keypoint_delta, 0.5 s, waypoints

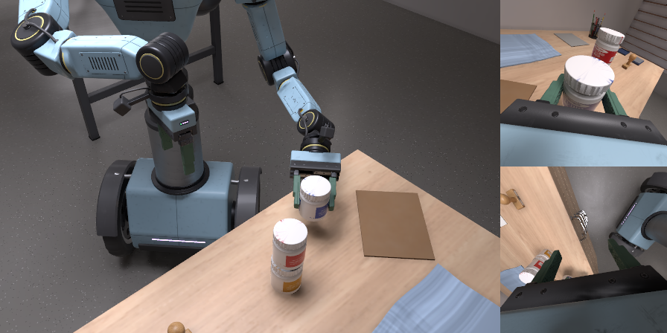R -148 605 704, 2 100 -6, -54 6 84, 88. L 133 741 701, -10 25 -96, -99 0 10, 63. Camera 838, 0 67 74, 100 1 0

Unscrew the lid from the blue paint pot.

R508519485442507500547492534 L358478471419499565376499503
